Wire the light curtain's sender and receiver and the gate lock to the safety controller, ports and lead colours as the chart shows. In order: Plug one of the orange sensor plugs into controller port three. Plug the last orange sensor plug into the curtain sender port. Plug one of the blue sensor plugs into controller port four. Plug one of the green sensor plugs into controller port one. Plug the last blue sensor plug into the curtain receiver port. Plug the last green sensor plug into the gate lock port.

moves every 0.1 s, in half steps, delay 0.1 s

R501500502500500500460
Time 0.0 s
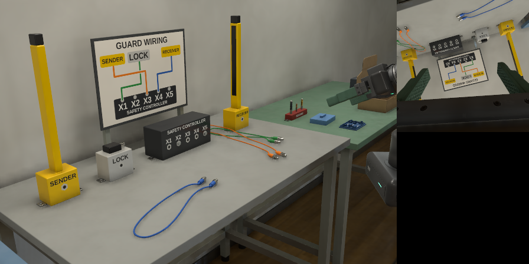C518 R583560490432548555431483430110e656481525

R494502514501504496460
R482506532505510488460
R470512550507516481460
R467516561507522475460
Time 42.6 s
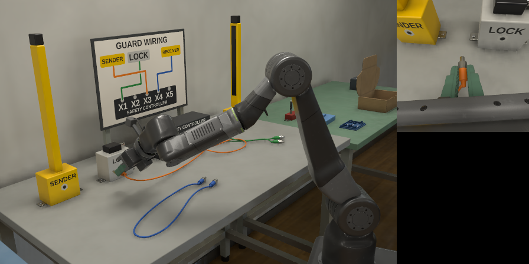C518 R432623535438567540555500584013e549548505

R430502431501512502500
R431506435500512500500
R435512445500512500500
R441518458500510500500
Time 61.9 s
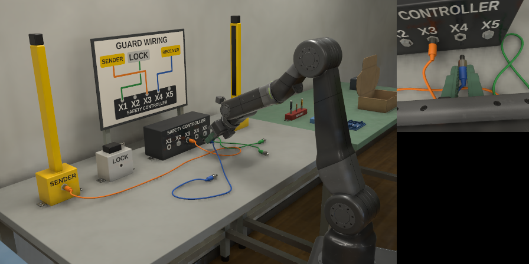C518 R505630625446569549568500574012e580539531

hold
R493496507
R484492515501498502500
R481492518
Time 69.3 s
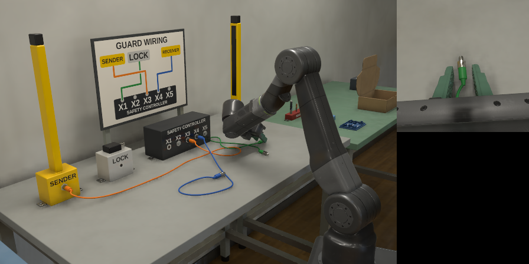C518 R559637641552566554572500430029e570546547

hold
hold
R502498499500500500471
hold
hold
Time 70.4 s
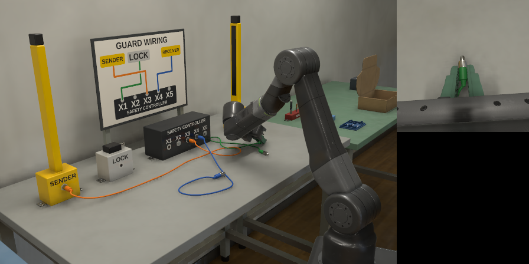C518 R559637641553566554572500430012e569547548

hold
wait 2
R495474496500496500500
R490450492500492500500
R482438488500482500500
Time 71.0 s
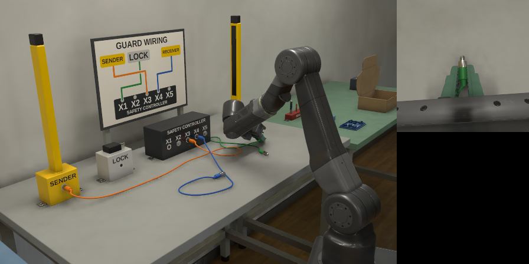C518 R558634641552566555573500432012e570546547

R473440484500472500500
R457446475501466502500
R446456469501464502500
R438470464500462500500
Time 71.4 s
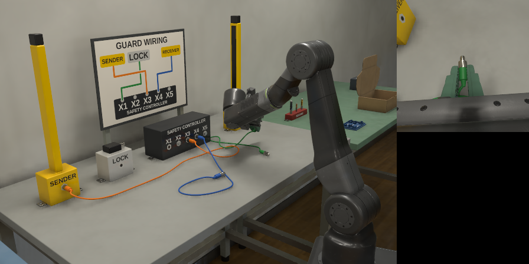C518 R549621636537566566587500451012e577540535

R433482460500462500500
R431490457500462500500
R431498457500462500500
R431502457498462501500
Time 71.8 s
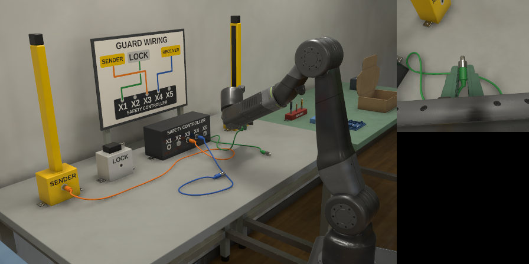C518 R536619629520565573597500474012e580538529

R431504457498462501500
R432504456500462500500
R432504456501460502500
R431506454498460501500
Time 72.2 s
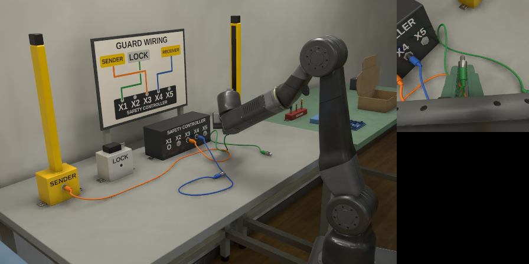C518 R521620620499565576600499502012e582537524

R431504454498462501500
R431504454500462500500
R431504454500462500500
R431506454500462500500
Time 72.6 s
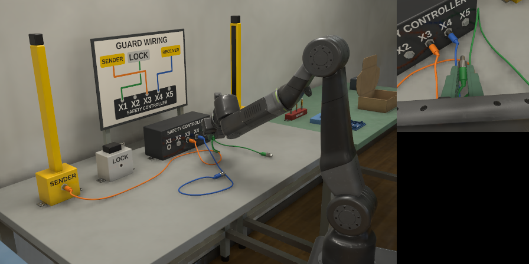C518 R504621609475566571594499534012e582536521

R431508454498462501500
R431510457498462501500
R431512461500462500500
R436518468501464502500
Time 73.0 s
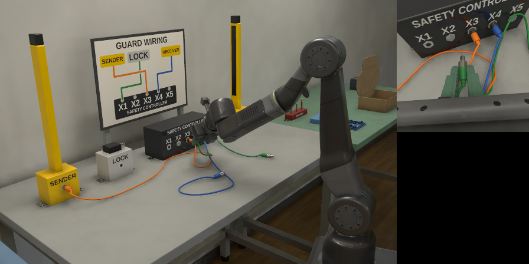C518 R491623600458566563583499556012e580537521

R446522476499470503500
R462524489498476501500
R475522502500480500500
R489512505
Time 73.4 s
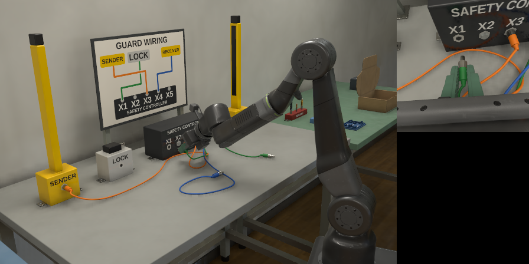C518 R480628597446566552569500572012e575538523

R498504501
R502498499500500500500
hold
hold
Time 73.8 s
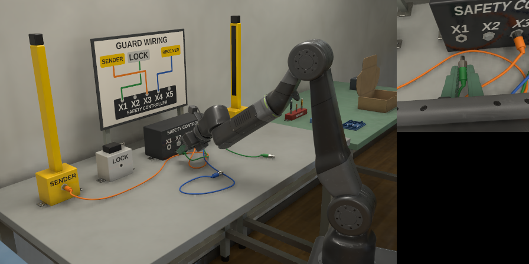C518 R479629597444566551567500574012e573539525

hold
hold
hold
hold
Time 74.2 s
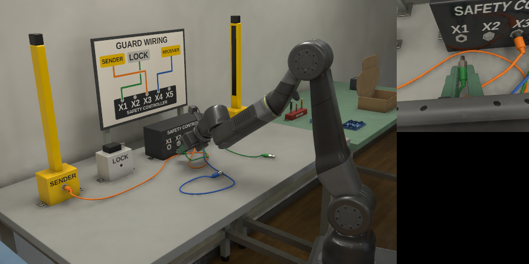C518 R479629597444566551567500574012e573539525

R494496509
R487492516500498500500
R481492518
R481494518
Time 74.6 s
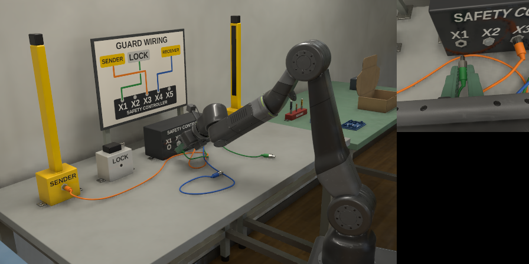C518 R477628600444566550567500575012e571540526

R482498517
R486498514500500500500
R489496509
R491498508
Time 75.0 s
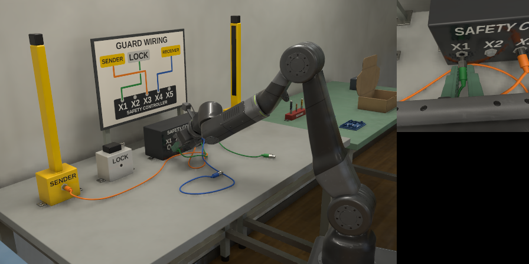C518 R474628603444566550566500575012e569541527

R491498508
R489498509
R488498510
R487500513
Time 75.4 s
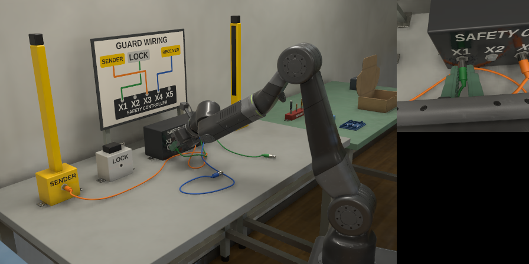C518 R472628604445567550567500575012e566542528

R484500515502500503500
R482500517
R487500513
hold
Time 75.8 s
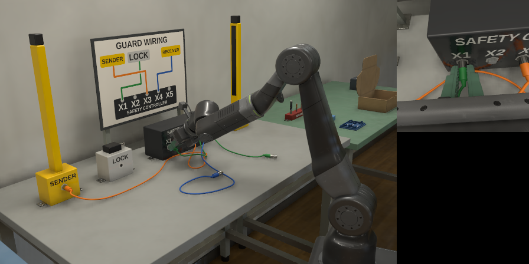C518 R471628605445567550567500574012e565542529

hold
hold
R496500505
R503498498501498502500
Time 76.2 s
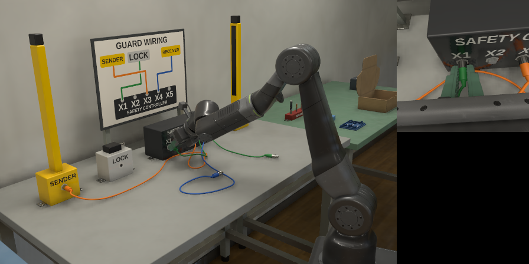C518 R471628605444566550567500574012e566542529

R505498497
R505498497500500500500
hold
hold
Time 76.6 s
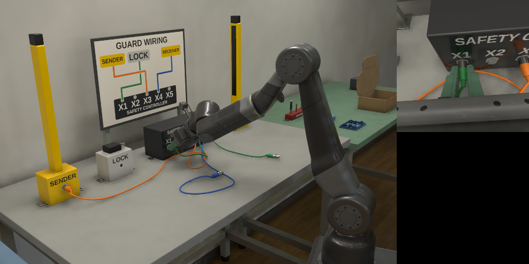C518 R471628605444566550566500575012e566542528

hold
R502498499
R500498500500500500516
hold
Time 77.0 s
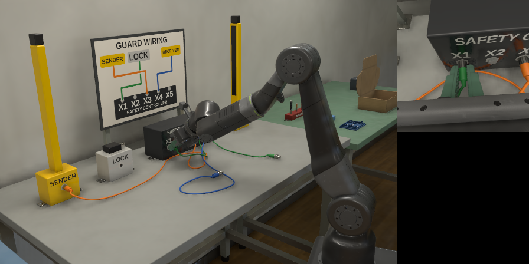C518 R471628605444566550566500575012e566542528

hold
hold
hold
hold
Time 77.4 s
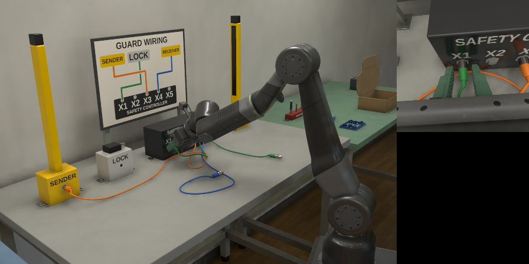C518 R471628605444566550566500575028e566542528

hold
hold
hold
hold
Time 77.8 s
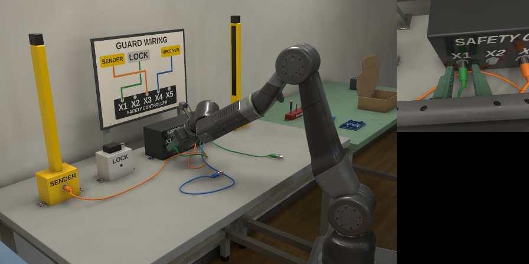C518 R471628605444566550566500575028e566542529

hold
hold
hold
hold
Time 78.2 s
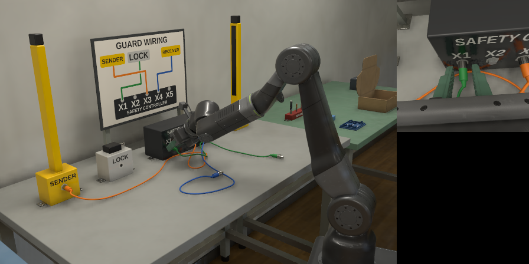C518 R471628605444566550566500575028e566542529

R512480490
R523462477500504500500
R528460474500514500500
R524472479499526498500
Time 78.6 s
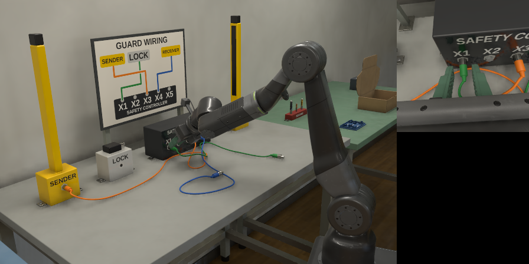C518 R475622602446566552569500572028e571540525

R524480479499534498500
R527480475500536500500
R527482472501536502500
R529488471500536500500
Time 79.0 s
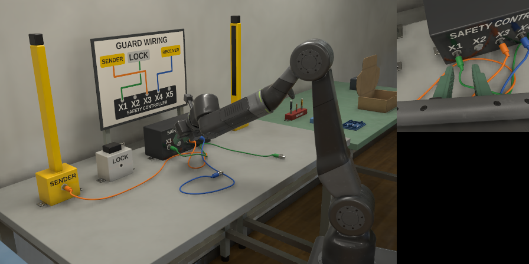C518 R480618597461566564586500552028e574538520

R528492470500536500500
R527492468500536500500
R527496465500536500500
R526498463500538500500
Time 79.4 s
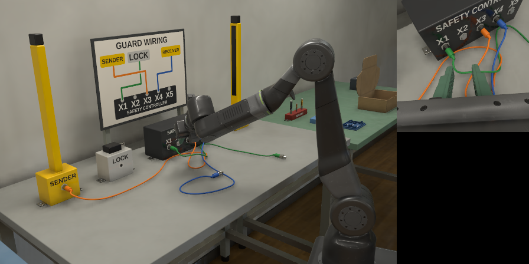C518 R485617591477566571595500530028e574538518

R525502465502538499500
R525504465500536500500
R526506463500536500500
R526506463499536498500
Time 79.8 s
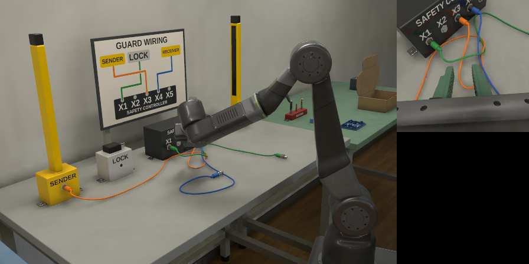C518 R490618583497566575600501503028e570539515

R523506463499536498500
R525506462500538500500
R525508462500538500500
R525510462500536500500
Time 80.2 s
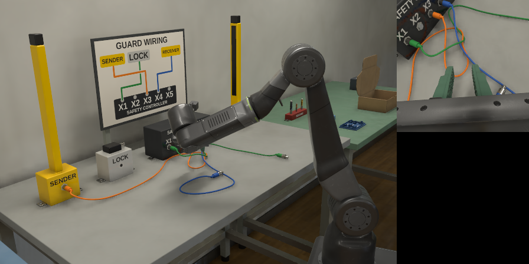C518 R496619574521566572596500472028e564541513

R523512463500536500500
R523512463500538500500
R523514463499538498500
R525516465499536498500
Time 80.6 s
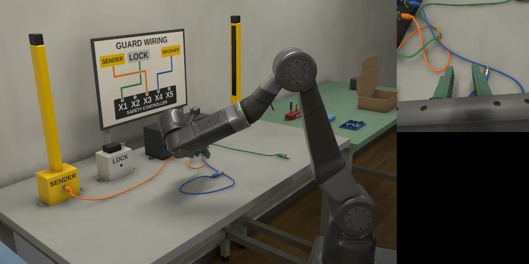C518 R501622566540566564585500447028e558544511

R521516467500532500500
R519516471500530500500
R515514476500526500500
R512512482500520500500
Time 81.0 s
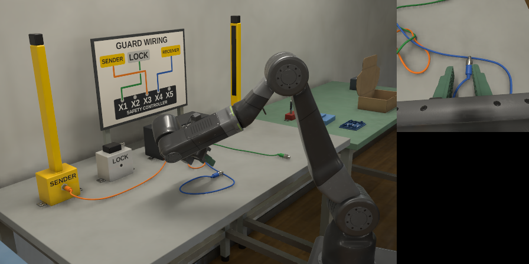C518 R504626560552566555573500431028e554545511

R508504490
hold
hold
hold
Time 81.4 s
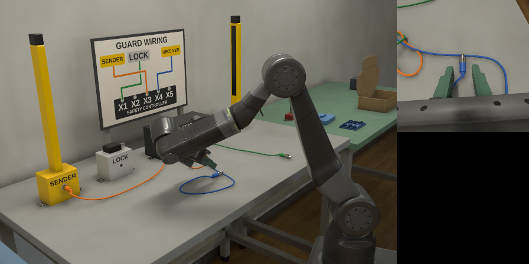C518 R505627558555566551568500427028e553546511

hold
hold
R504500502
hold
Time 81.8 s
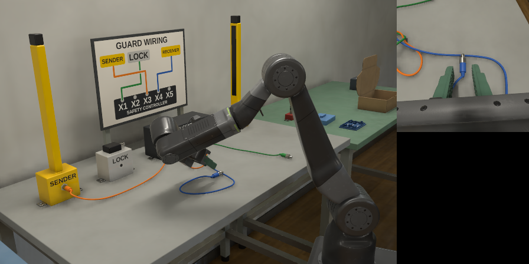C518 R505627558555566551568500427028e553546511

hold
hold
hold
hold
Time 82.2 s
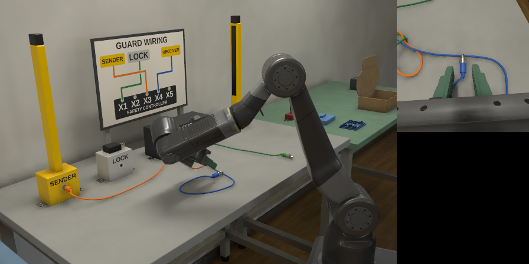C518 R506627558555566551568500427028e553546511

hold
hold
R511512509498504501500
R519526518498508501500
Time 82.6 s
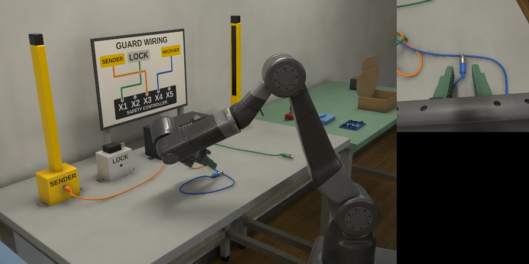C518 R506627559555566551568500427028e553546511

R523536521500508500500
R521538517501506502500
R516532513
R510524508
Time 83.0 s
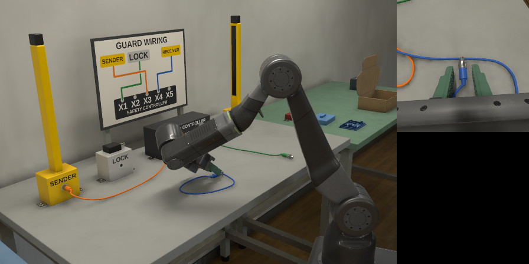C518 R510636563557566548564500423028e551547514

R507512503
hold
R503498501
R503498501500500500472
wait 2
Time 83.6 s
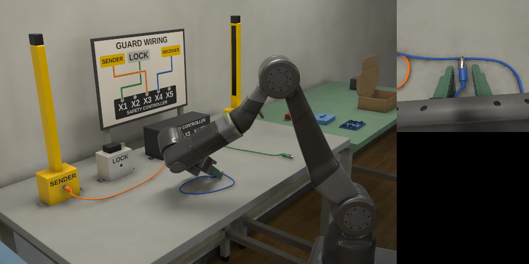C518 R511637564557566548564500423028e550548514

hold
hold
hold
hold
hold
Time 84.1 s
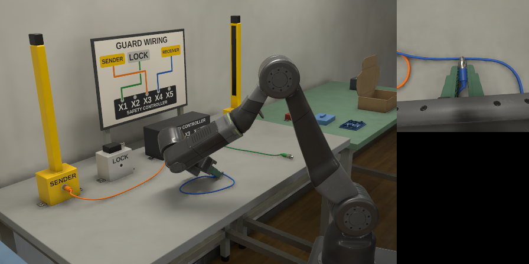C518 R511637564557566548564500423013e550548514

R503474505500498500500
R506448513500494500500
R512432528498484501500
R518430546500472500500
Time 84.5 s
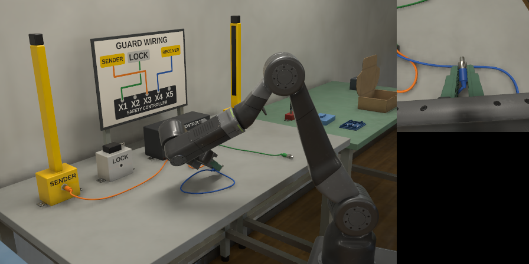C518 R512628567554567551569500427013e556544514

R530440567500466500500
R536458584500464500500
R540476593500462500500
R541488595501462502500
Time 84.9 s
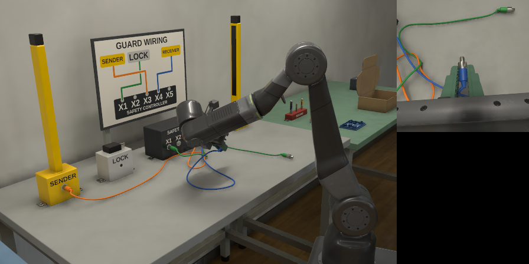C518 R519619583539567563585499448013e571539516

R541498595501462502500
R540504596501462502500
R540504596500462500500
R541504595500462500500
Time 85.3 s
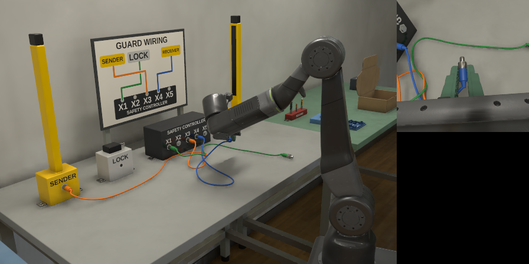C518 R526619602523567570595500469013e580537518

R542504592501462502500
R540506593501462502500
R540504593501462502500
R540504593500462500500
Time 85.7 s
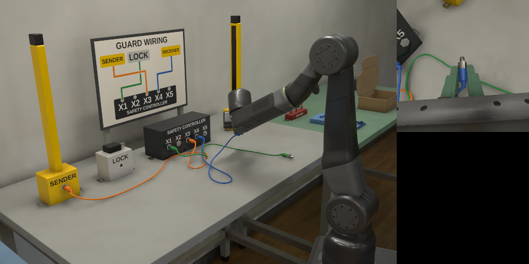C518 R535620622502568574600500497013e587536521

R541504591500462500500
R540506589500464500500
R536504579501468502500
R529504569500474500500
